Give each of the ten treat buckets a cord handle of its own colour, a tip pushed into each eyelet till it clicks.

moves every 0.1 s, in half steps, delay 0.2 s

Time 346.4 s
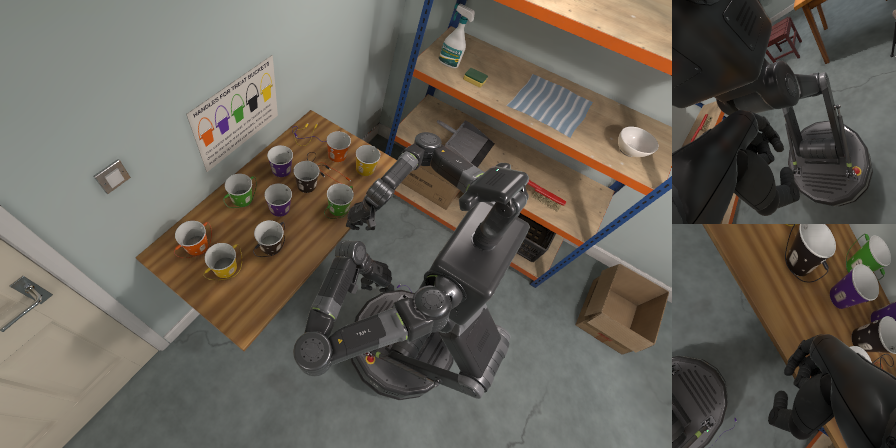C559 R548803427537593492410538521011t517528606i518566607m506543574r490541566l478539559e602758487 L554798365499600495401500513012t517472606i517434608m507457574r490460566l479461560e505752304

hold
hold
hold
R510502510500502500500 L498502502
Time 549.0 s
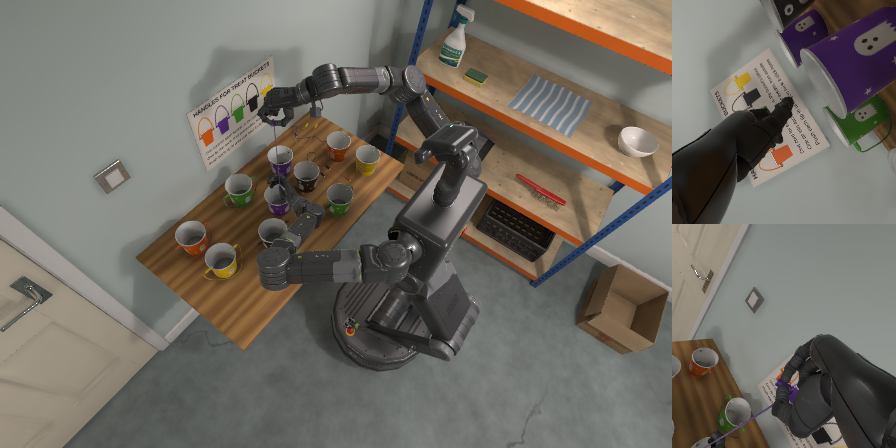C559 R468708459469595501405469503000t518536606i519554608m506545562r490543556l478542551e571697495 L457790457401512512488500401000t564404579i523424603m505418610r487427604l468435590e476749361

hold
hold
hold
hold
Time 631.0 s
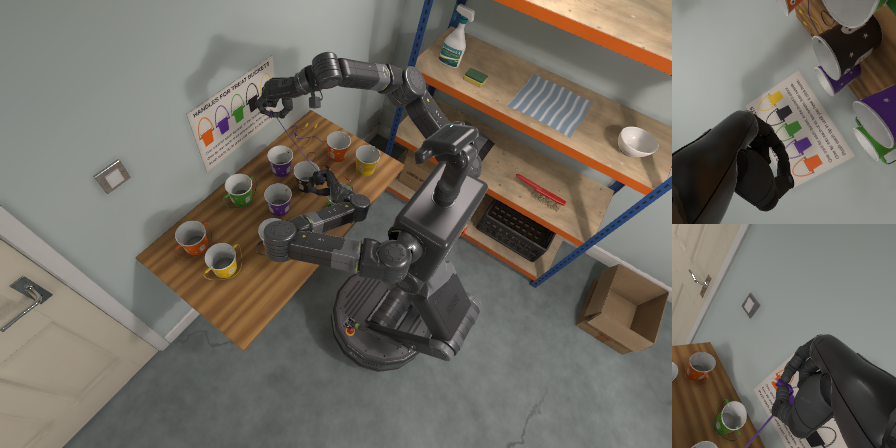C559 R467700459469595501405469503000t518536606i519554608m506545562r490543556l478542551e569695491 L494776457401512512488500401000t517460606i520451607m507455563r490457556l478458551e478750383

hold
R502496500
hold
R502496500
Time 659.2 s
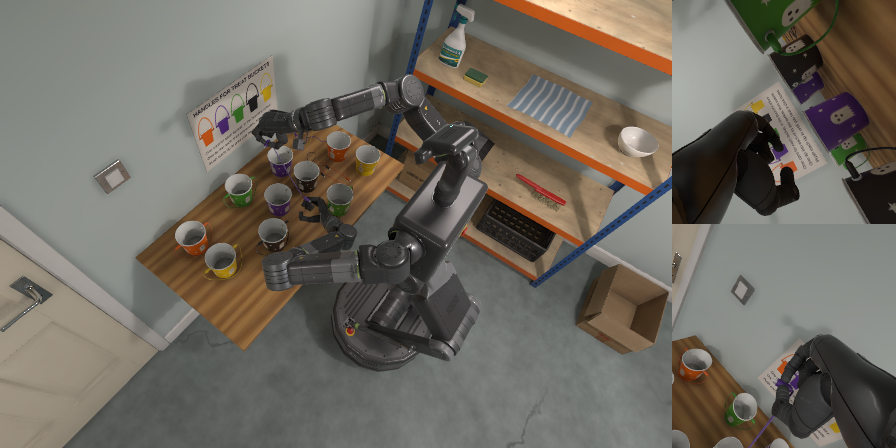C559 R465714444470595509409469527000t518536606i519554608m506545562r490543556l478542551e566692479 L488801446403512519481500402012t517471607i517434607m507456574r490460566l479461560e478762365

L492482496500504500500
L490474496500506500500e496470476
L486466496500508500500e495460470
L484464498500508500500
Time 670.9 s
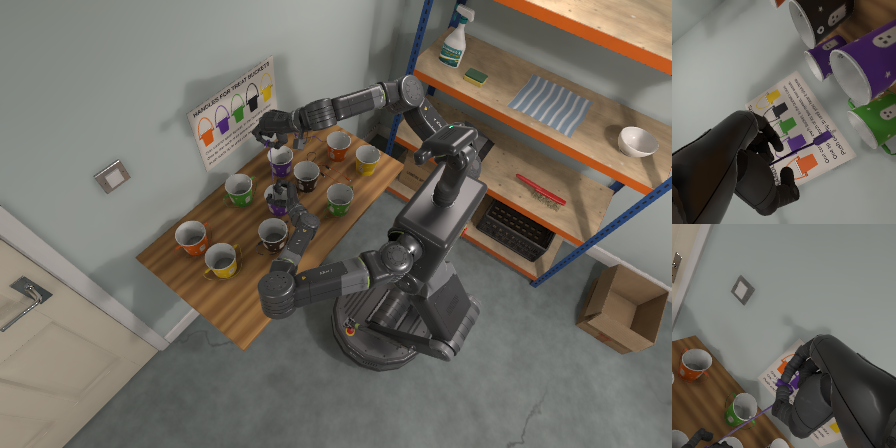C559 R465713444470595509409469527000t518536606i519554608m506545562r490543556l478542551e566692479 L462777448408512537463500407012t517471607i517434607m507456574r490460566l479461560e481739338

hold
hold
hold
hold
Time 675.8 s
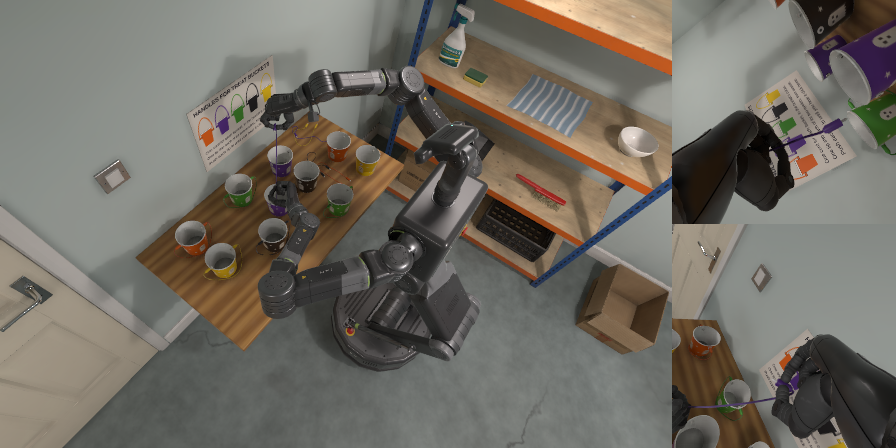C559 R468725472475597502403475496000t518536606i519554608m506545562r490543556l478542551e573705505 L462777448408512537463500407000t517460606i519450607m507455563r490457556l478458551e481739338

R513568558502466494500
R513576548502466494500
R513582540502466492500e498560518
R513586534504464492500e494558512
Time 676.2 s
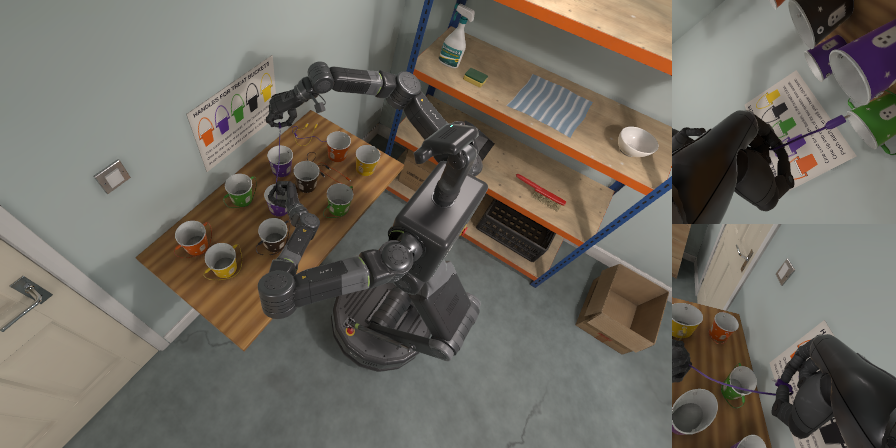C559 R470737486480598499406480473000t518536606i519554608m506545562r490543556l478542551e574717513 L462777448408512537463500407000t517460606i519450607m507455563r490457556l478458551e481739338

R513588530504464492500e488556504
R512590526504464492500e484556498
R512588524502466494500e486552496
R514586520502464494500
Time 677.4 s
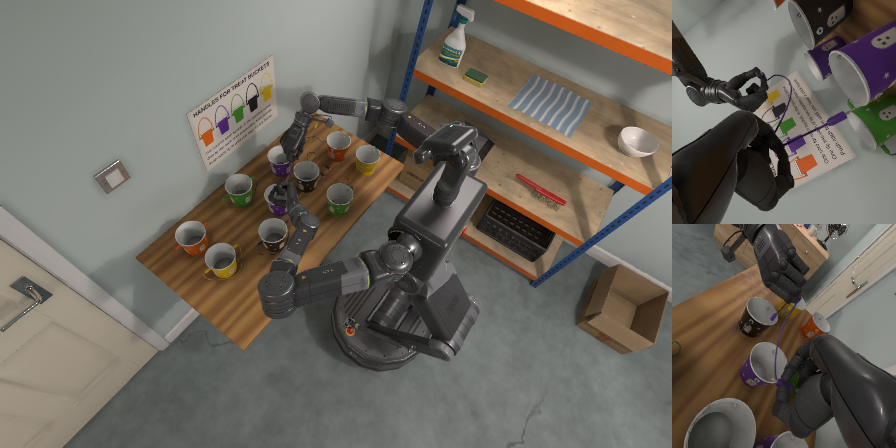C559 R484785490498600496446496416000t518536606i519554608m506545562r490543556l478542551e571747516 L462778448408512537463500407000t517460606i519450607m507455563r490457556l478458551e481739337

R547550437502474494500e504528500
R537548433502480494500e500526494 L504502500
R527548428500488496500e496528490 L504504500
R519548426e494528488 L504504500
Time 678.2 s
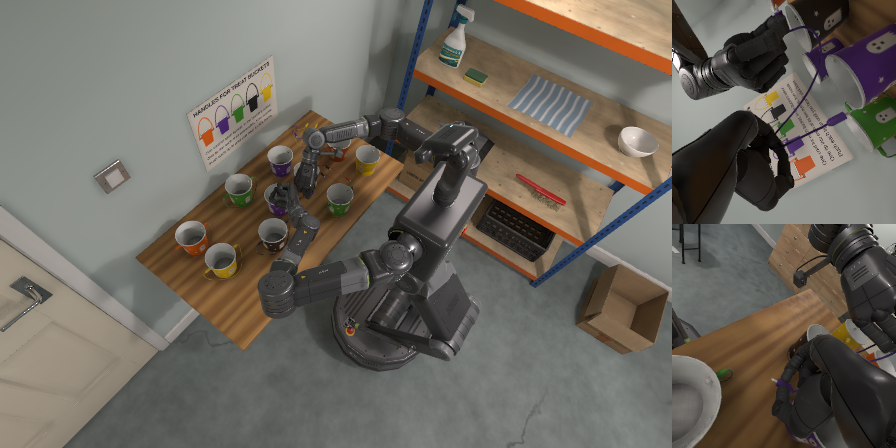C559 R498806464505600499471500404000t518536606i519554608m506545562r490543556l478542551e572757515 L463780448408512537463500407000t517460606i519450607m507455563r490457556l478458551e481740338

R500560488 L508516502
R498550492 L508514504e496506508
R500536496 L506510502e498504510
R502524498 L504508502e498502508
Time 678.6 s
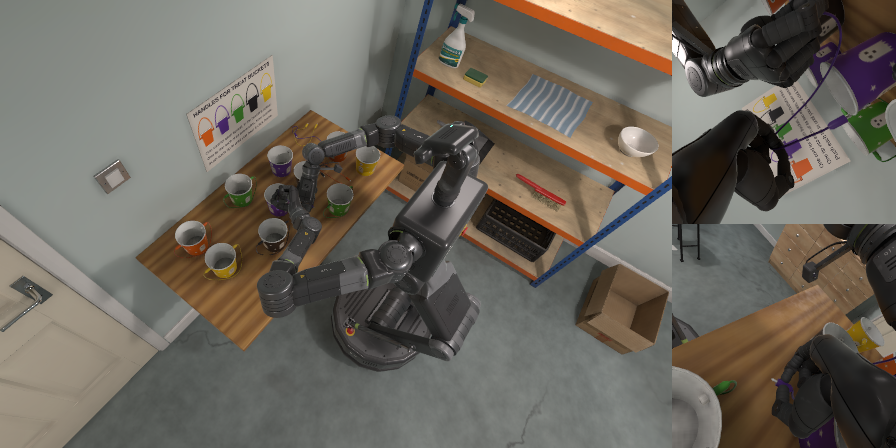C559 R498820458506600499470500404000t518536606i519554608m506545562r490543556l478542551e570765511 L464784448408512537463500407000t517460606i519450607m507455563r490457556l478458551e480743340

R502510500 L504502500
hold
hold
hold
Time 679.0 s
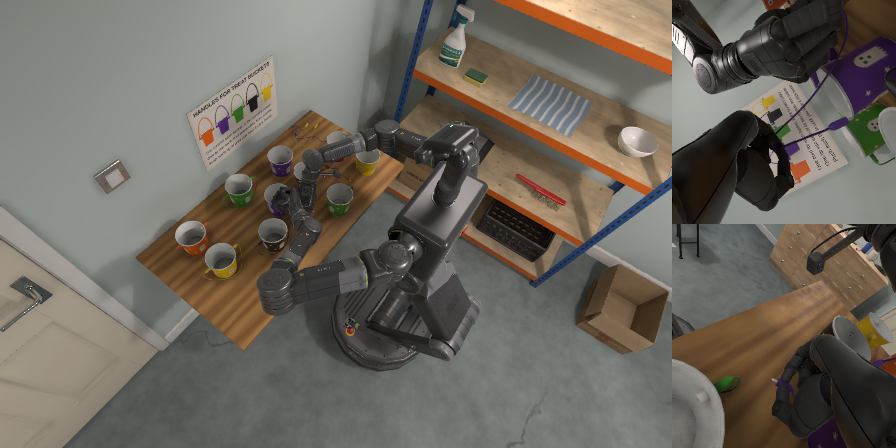C559 R497824457505600498470500404000t518536606i519554608m506545562r490543556l478542551e570767510 L464785449408512537463500407000t517460606i519450607m507455563r490457556l478458551e480743341

hold
hold
hold
hold
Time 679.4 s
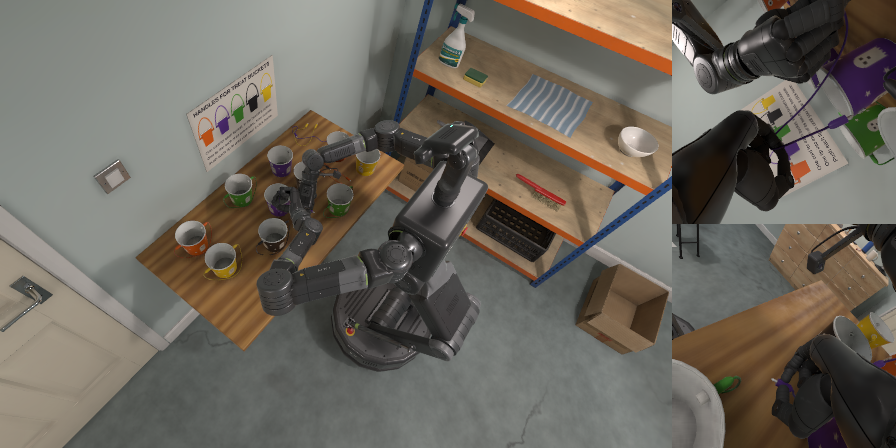C559 R497824457505600498470500404000t518536606i519554608m506545562r490543556l478542551e570767510 L464785449408512537463500407000t517460606i519450607m507455563r490457556l478458551e480743341

hold
hold
hold
hold
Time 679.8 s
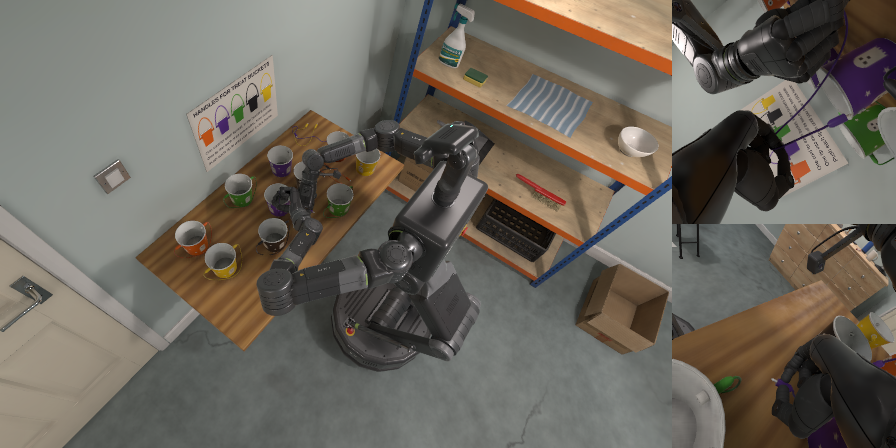C559 R497824457505600498470500404000t518536606i519554608m506545562r490543556l478542551e570767510 L464785449408512537463500407000t517460606i519450607m507455563r490457556l478458551e480743341

hold
hold
hold
hold
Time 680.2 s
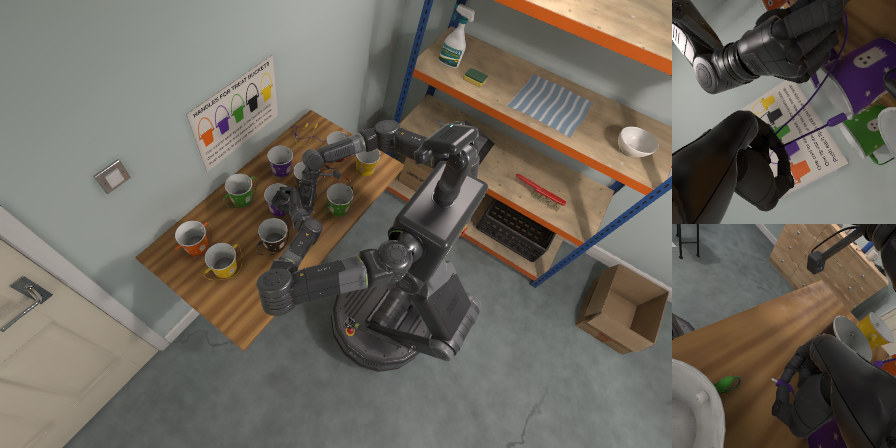C559 R497824457505600498470500404000t518536606i519554608m506545562r490543556l478542551e570767510 L464785449408512537463500407000t517460606i519450607m507455563r490457556l478458551e480743341

hold
hold
hold
hold
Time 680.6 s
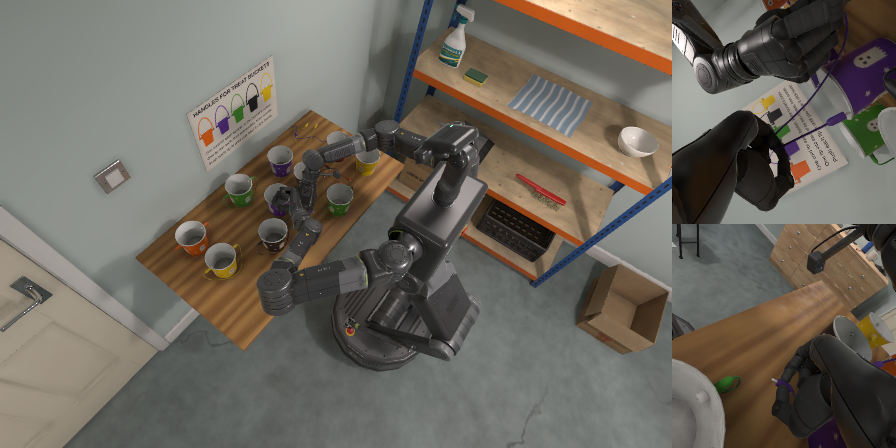C559 R497824457505600498470500404000t518536606i519554608m506545562r490543556l478542551e570767510 L464785449408512537463500407000t517460606i519450607m507455563r490457556l478458551e480743341

hold
hold
R502508500
R502518500 L502500500
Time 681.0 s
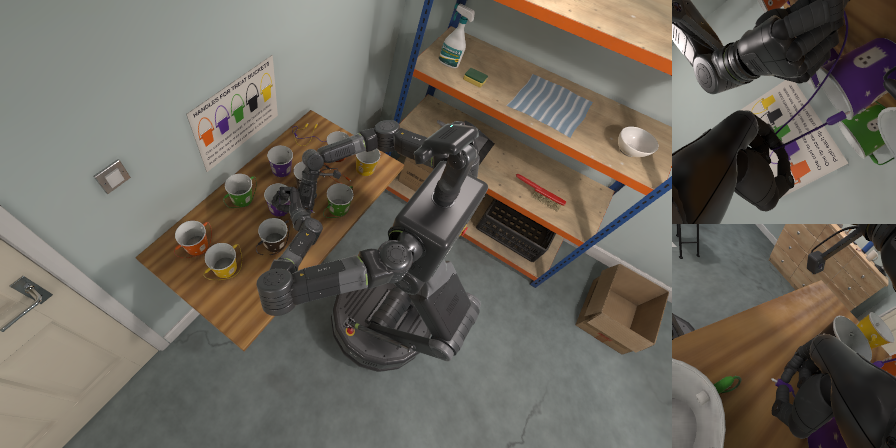C559 R497824457505600498470500404000t518536606i519554608m506545562r490543556l478542551e570767510 L464785449408512537463500407000t517460606i519450607m507455563r490457556l478458551e480743341

R502530500
R502536502 L502502500
R502540500e498516492
R502538500t502515492i503486491 L504502502
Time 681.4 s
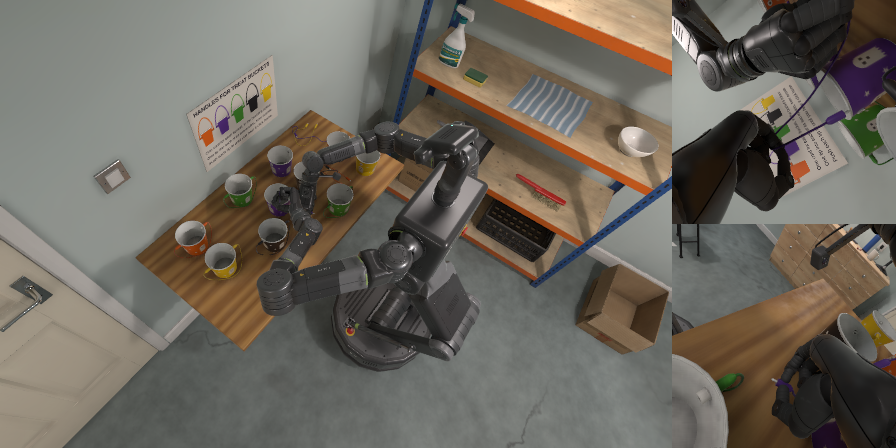C559 R497828457505600498470500404000t518536606i519554608m506545562r490543556l478542551e570769509 L464786448408512537463500407000t517460606i519450607m507455563r490457556l478458551e480743341

R502528500
R502520500 L504500500
R502516500
R504514502 L502500500
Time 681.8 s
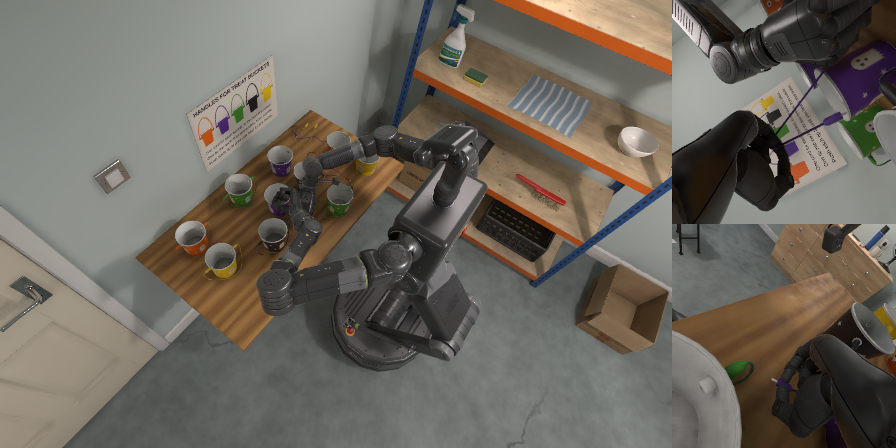C559 R497836457505600498471500404000t518536607i519554609m506545562r490543556l478542551e570773507 L464786449408512537463500407000t517460606i519450607m507455563r490457556l478458551e480744341

R504510500
R502506502
hold
hold
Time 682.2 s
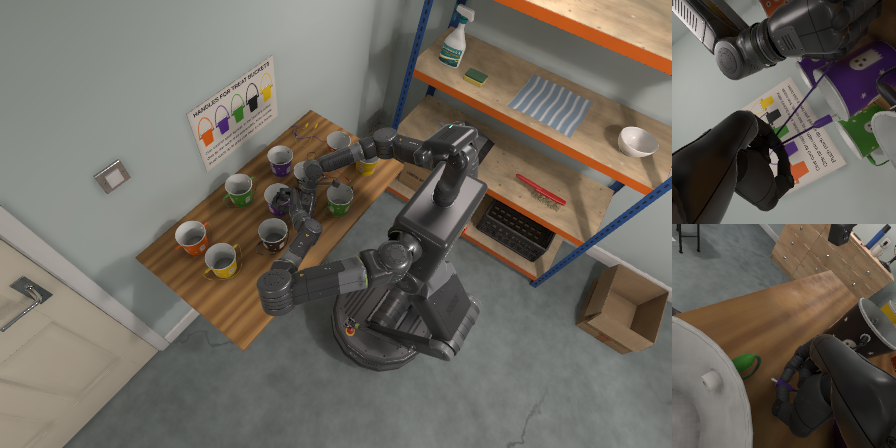C559 R497838457505600498470500404000t518536607i519554609m506545562r490543556l478542551e570774506 L464787449408512537463500407000t517460606i519450607m507455563r490457556l478458551e480744341

hold
hold
hold
hold
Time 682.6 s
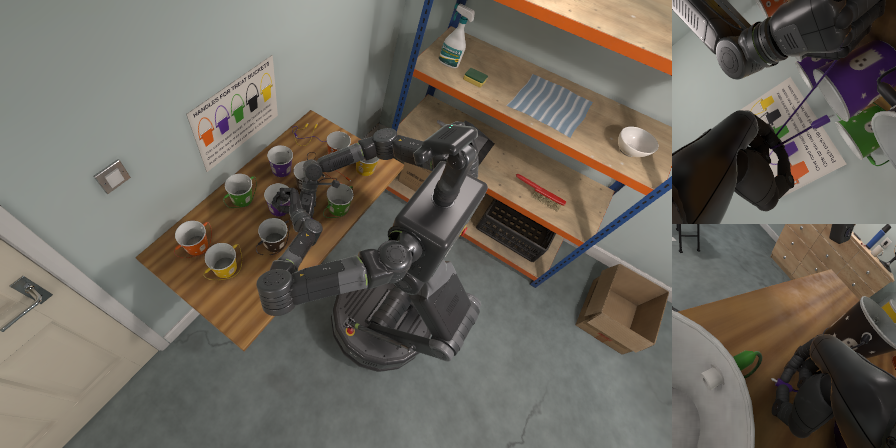C559 R497839457505600499470500404000t518536607i519554609m506545562r490543556l478542551e570774506 L464787449408512537463500407000t517460606i519450607m507455563r490457556l478458551e480744341

hold
hold
hold
Rt502513492i503487491m500500501
Rt501506497i501496495m500499505r500499502l501499503
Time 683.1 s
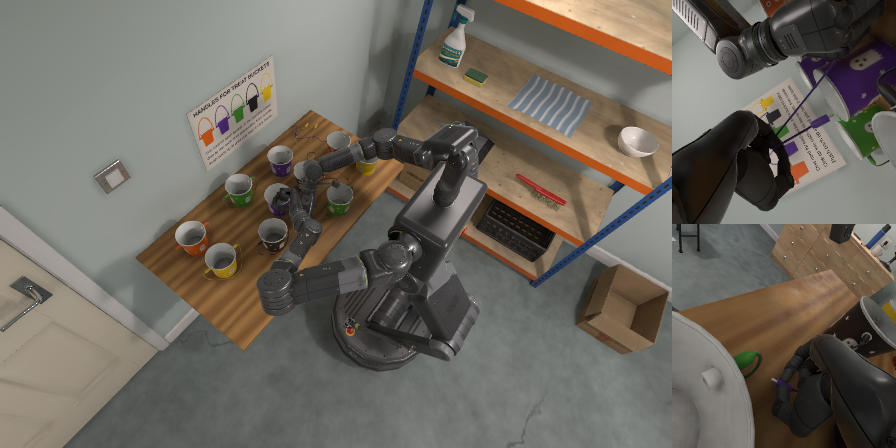C559 R497839457505600499470500404000t518536607i519554609m506545562r490543556l478542551e570774506 L464787449408512537463500407000t517460606i519450607m507455563r490457556l478458551e480744341

Rt500497499i499507498m500499508r500498506l501497505
Rt500492501i499511499m500499509r500498509l501498507
Rt500491502i499511500
Rt499493501i499507501m500499504r500499504l500500503
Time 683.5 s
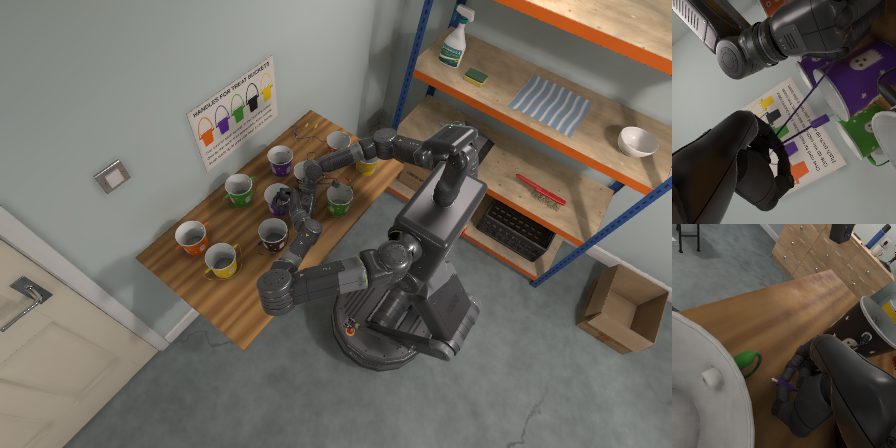C559 R497839457505600499470500404000t518536606i519556607m507544567r490542559l479540554e570774506 L464787449408512537463500407000t517460606i519450607m507455563r490457556l478458551e480744341

Rt500498499i500502500m500500502l500500502
Ri500499500
hold
hold
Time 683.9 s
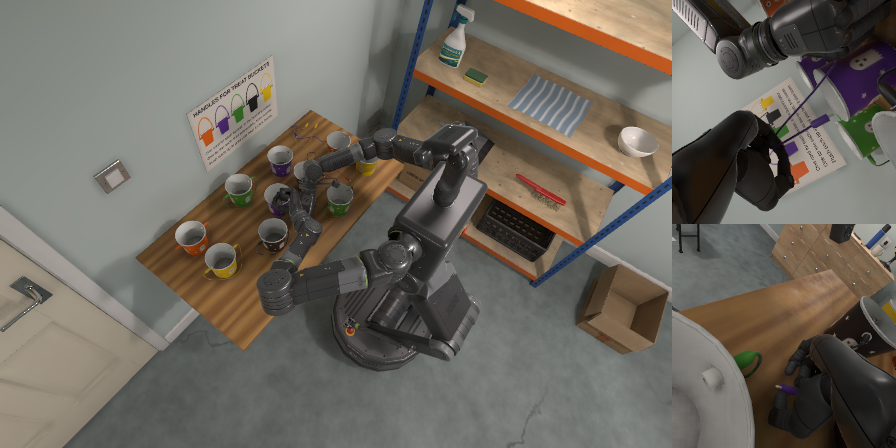C559 R497839457505600499470500404012t517528607i517567608m507543574r490540566l479539559e570774506 L464787449408512537463500407000t517460606i519450607m507455563r490457556l478458551e480744341

hold
hold
hold
hold
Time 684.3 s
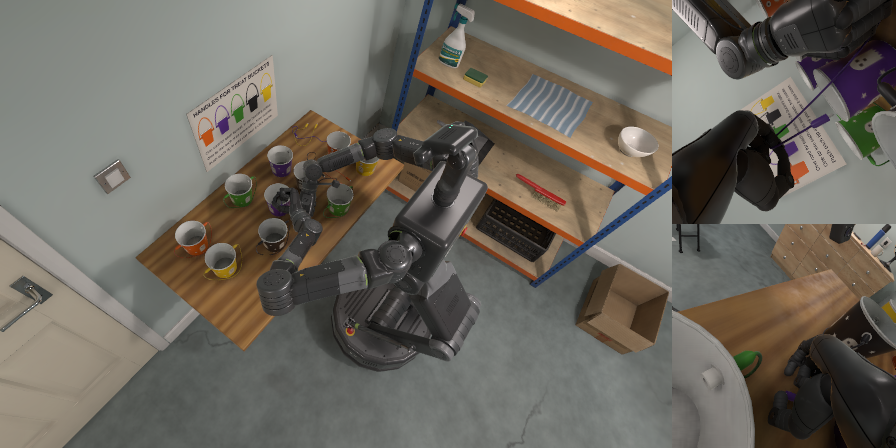C559 R497839457505600498470500404011t518528606i518566607m507543574r490540566l479539560e570774506 L464787449408512537463500407000t517460606i519450607m507455563r490457556l478458551e480744341

hold
hold
hold
hold
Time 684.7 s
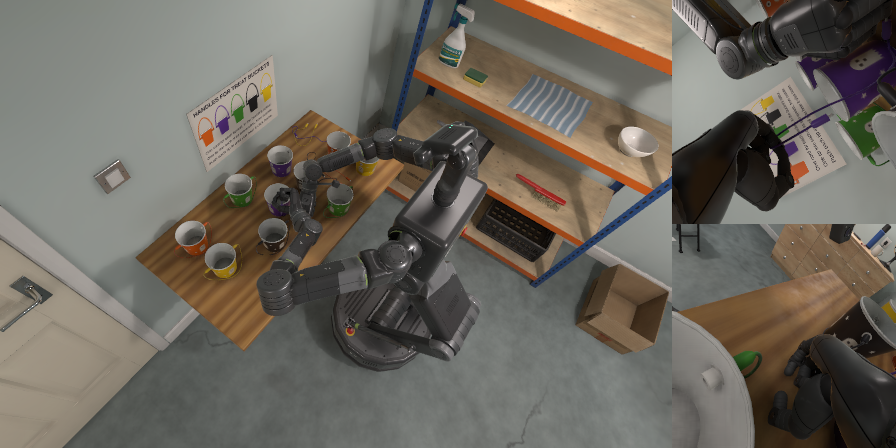C559 R497839457505600498470500404011t518528606i518566607m507543574r490540566l479539560e570774506 L464787449408512537463500407000t517460606i519450607m507455563r490457556l478458551e480744341

hold
hold
hold
hold
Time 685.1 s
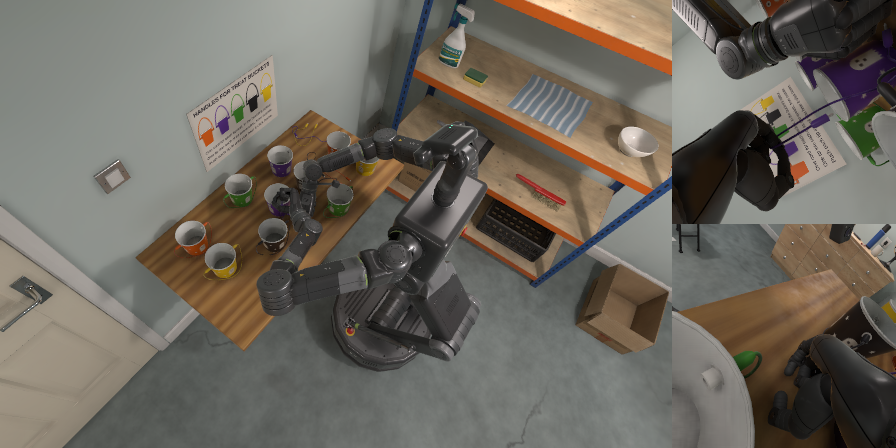C559 R497839457505600498470500404011t518528606i518566607m507543574r490540566l479539560e570774506 L464787449408512537463500407000t517460606i519450607m507455563r490457556l478458551e480744341

hold
hold
hold
hold
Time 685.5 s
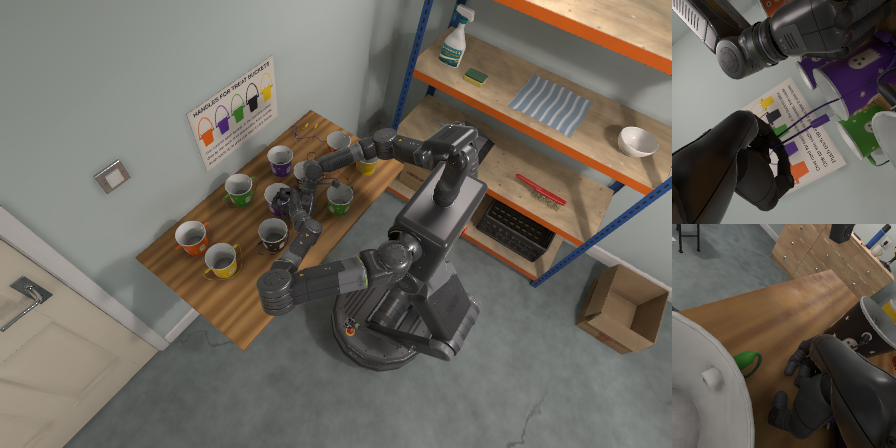C559 R497839457505600498470500404011t518528606i518566607m507543574r490540566l479539560e570774506 L464787449408512537463500407000t517460606i519450607m507455563r490457556l478458551e480744341

hold
hold
hold
hold
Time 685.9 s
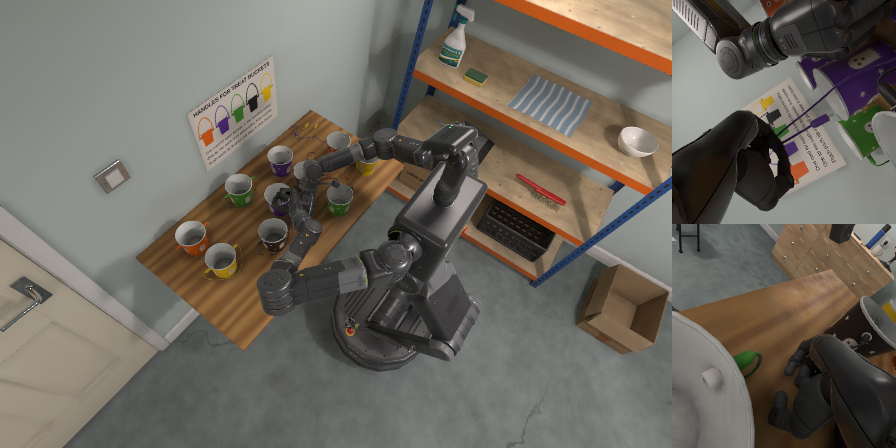C559 R497839457505600499470500404011t518528606i518566607m507543574r490540566l479539560e570774506 L464787449408512537463500407000t517460606i519450607m507455563r490457556l478458551e480744341

hold
hold
hold
hold
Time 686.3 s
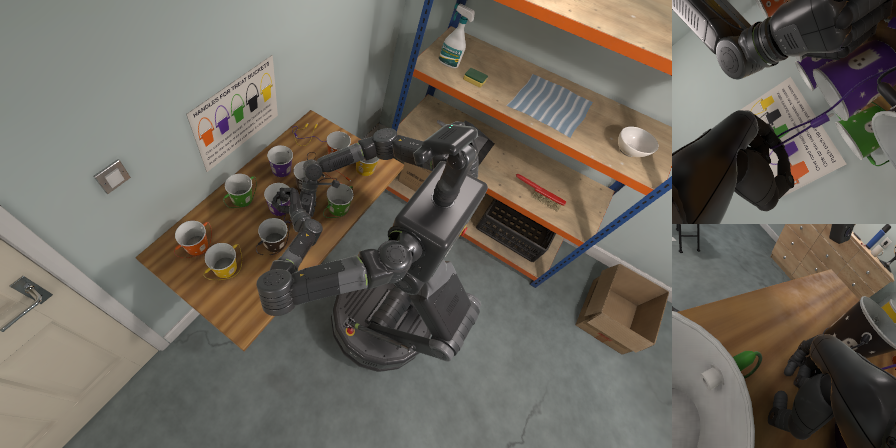C559 R497839457505600498470500404011t518528606i518566607m507543574r490540566l479539560e570774506 L464787449408512537463500407000t517460606i519450607m507455563r490457556l478458551e480744341

hold
hold
R504484500
R504468500
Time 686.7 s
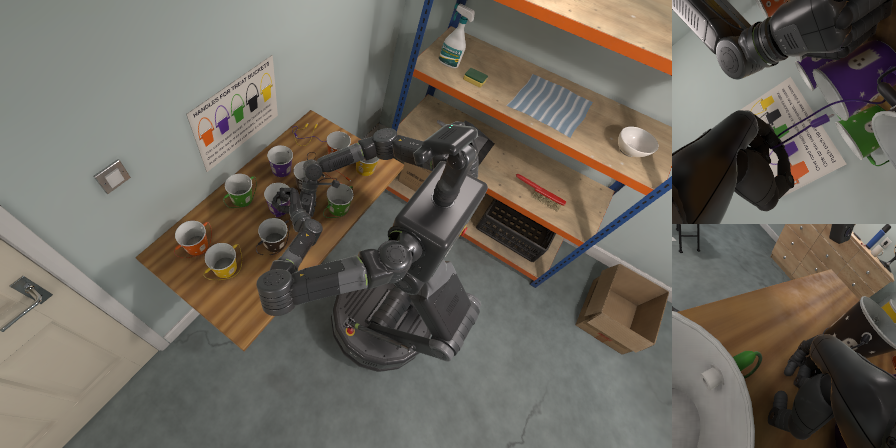C559 R497839457505600498470500404011t518528606i518566607m507543574r490540566l479539560e570774506 L464787449408512537463500407000t517460606i519450607m507455563r490457556l478458551e480744341

R502442500
R504426502500502500500
R510416502500510500500e511454530
R516418506500518500500e521452538
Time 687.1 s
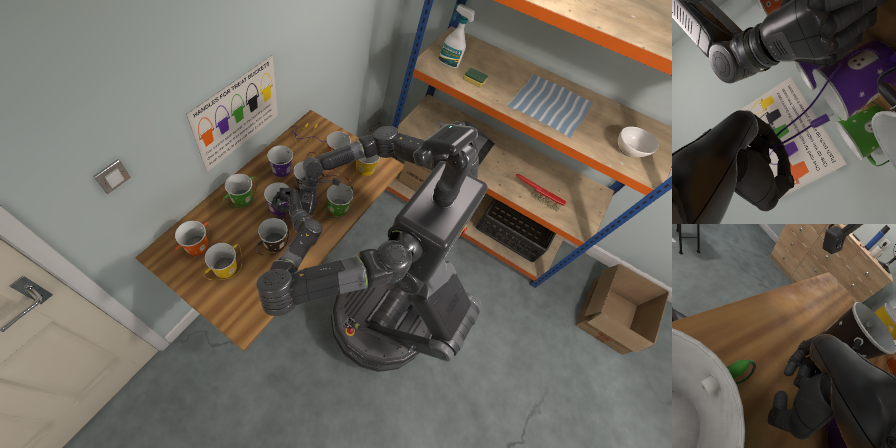C559 R497831457505600499470500405011t518528606i518566607m507543574r490540566l479539560e570770509 L464787449408512537463500407000t517460606i519450607m507455563r490457556l478458551e480744341

R522424508500526500500e529454542
R526430510498530500500e535460541
R528434510498532500500
R526440510500530500500 L506498502
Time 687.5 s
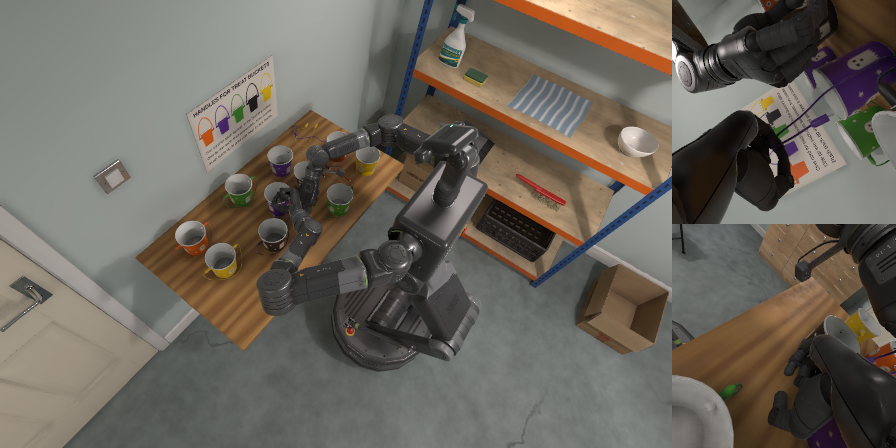C559 R500818458505600498460500408011t518528606i518566607m507543574r490540566l479539560e574763515 L464787449408512537463500407000t517460606i519450607m507455563r490457556l478458551e480744341

R520454508500524500500 L518498508
R514466504500516500500 L530498513
R508482502 L526498512
hold
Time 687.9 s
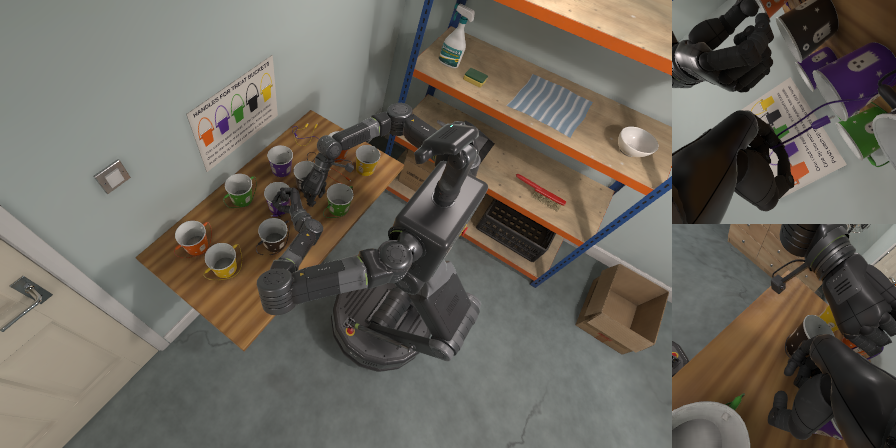C559 R505806460504600497441500419011t518528606i518566607m507543574r490540566l479539560e581755522 L466787449408512537463500407000t517460606i519450607m507455563r490457556l478458551e479744343

hold
hold
hold
hold
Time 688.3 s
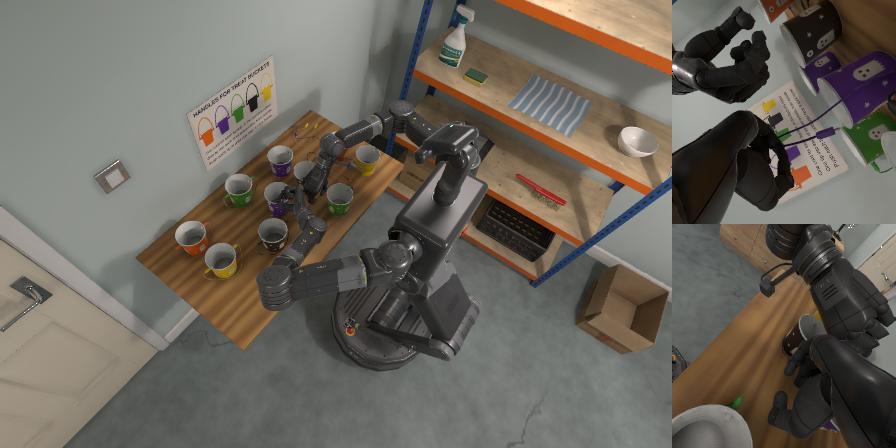C559 R505804460504600497440500420011t518528606i518566607m507543574r490540566l479539560e582754523 L468787450408512537463500407000t517460606i519450607m507455563r490457556l478458551e479745344

R502498502
hold
hold
hold
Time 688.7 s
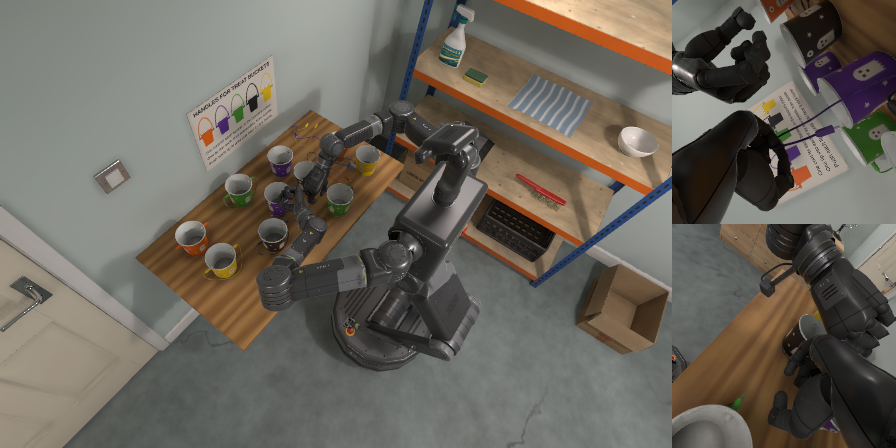C559 R505804460504600497440500420011t518528606i518566607m507543574r490540566l479539560e582754523 L468787450408512537463500407000t517460606i519450607m507455563r490457556l478458551e479745344

hold
hold
hold
hold
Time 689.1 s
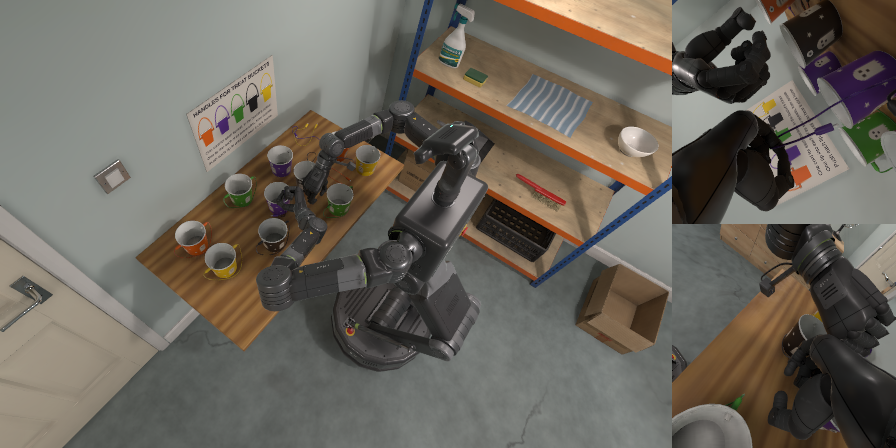C559 R505804460504600497440500420011t518528606i518566607m507543574r490540566l479539560e582754523 L468787450408512537463500407000t517460606i519450607m507455563r490457556l478458551e479745344

hold
hold
hold
hold
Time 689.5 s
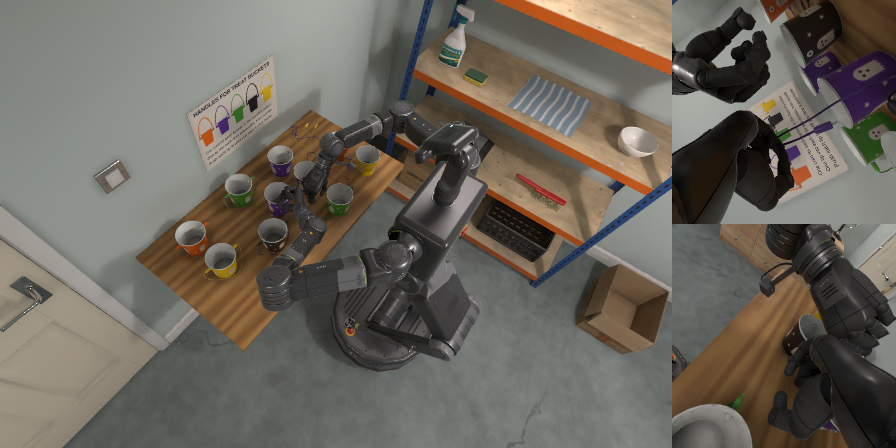C559 R505804460504600497440500420011t518528606i518566607m507543574r490540566l479539560e582754523 L468787450408512537463500407000t517460606i519450607m507455563r490457556l478458551e479745344

hold
hold
hold
hold
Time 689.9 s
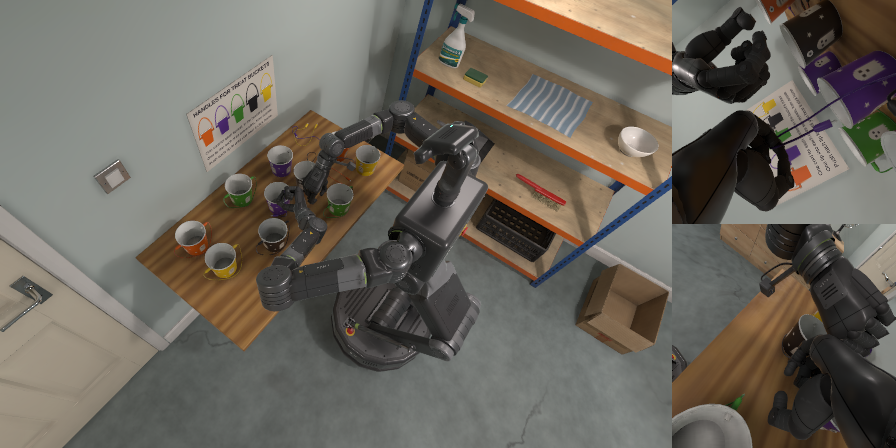C559 R505804460504600497440500420011t518528606i518566607m507543574r490540566l479539560e582754523 L468787450408512537463500407000t517460606i519450607m507455563r490457556l478458551e479745344

hold
hold
hold
hold
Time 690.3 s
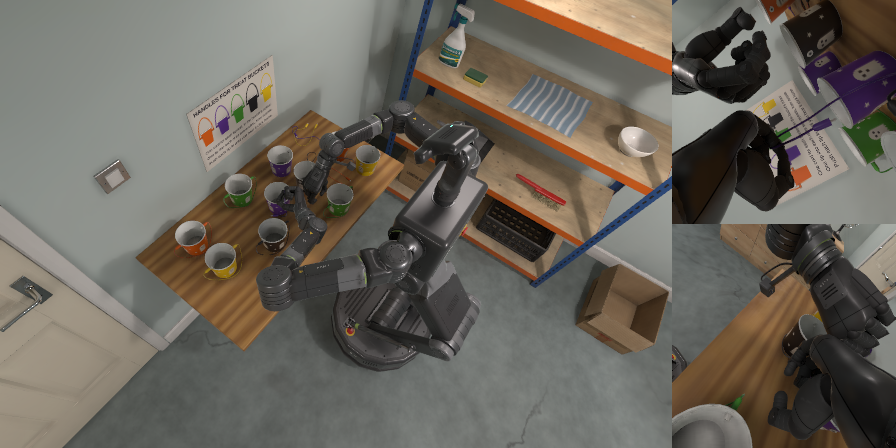C559 R505804460504600497440500420011t518528606i518566607m507543574r490540566l479539560e582754523 L468787450408512537463500407000t517460606i519450607m507455563r490457556l478458551e479745344

hold
hold
hold
hold
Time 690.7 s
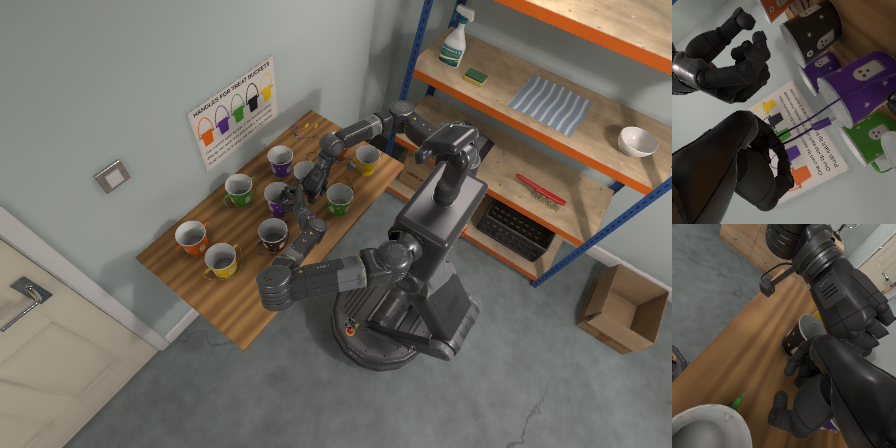C559 R505804460504600497440500420011t518528606i518566607m507543574r490540566l479539560e582754523 L468787450408512537463500407000t517460606i519450607m507455563r490457556l478458551e479745344

hold
hold
hold
hold
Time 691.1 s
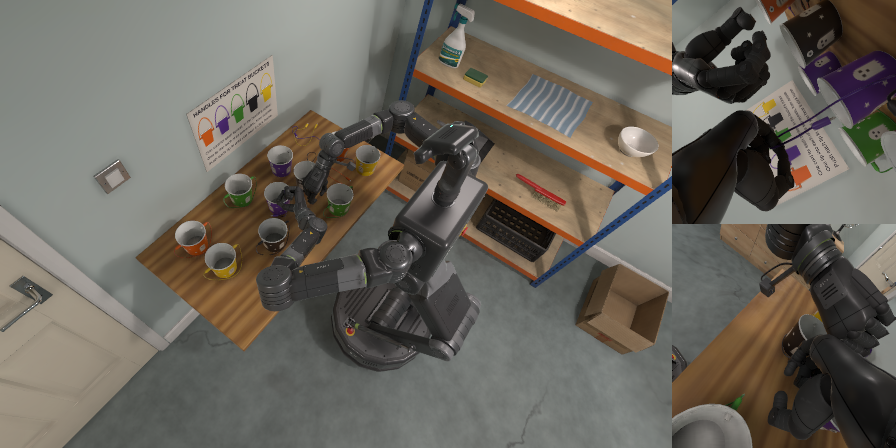C559 R505804460504600497440500420011t518528606i518566607m507543574r490540566l479539560e582754523 L468787450408512537463500407000t517460606i519450607m507455563r490457556l478458551e479745344

hold
hold
hold
hold
